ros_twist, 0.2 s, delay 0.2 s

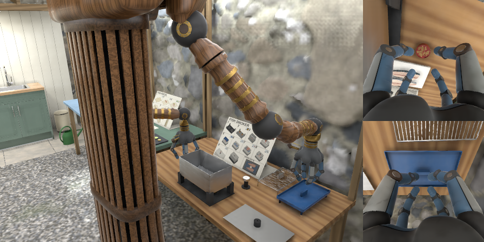R 655 -476 128, 0 0 -100, 63 -77 0, 39, tips 0 -30 179, 29 0 178, 0 29 178, -29 0 179. L 433 197 100, 0 0 -100, -81 59 0, 78, tips 0 50 179, 47 0 178, 0 -48 178, -47 0 178. Base. Camera -583 -957 862, 62 72 -32, 75 -66 -4

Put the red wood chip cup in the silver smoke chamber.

right_twist: {linear: {x: 0.000, y: 0.000, z: 0.000}, angular: {x: 0.00, y: 0.00, z: 0.00}}
right_gripper: {position: 0.040}
right_thumb: {thumb_x: 0.000, thumb_y: 0.000, thumb_z: 0.000}
right_index: {index_x: 0.000, index_y: 0.000, index_z: 0.000}
right_middle: {middle_x: 0.000, middle_y: 0.000, middle_z: 0.000}
right_ring: {ring_x: 0.000, ring_y: 0.000, ring_z: 0.000}
left_twist: {linear: {x: 0.001, y: 0.000, z: -0.003}, angular: {x: 0.00, y: 0.00, z: 0.00}}
left_gripper: {position: 0.057}
left_thumb: {thumb_x: 0.000, thumb_y: 0.020, thumb_z: 0.008}
left_index: {index_x: 0.021, index_y: -0.001, index_z: 0.002}
left_middle: {middle_x: 0.000, middle_y: -0.009, middle_z: 0.007}
left_ring: {ring_x: -0.015, ring_y: -0.001, ring_z: 0.002}
cmd_vel: {linear: {x: 0.000, y: 0.000}, angular: {z: 0.00}}
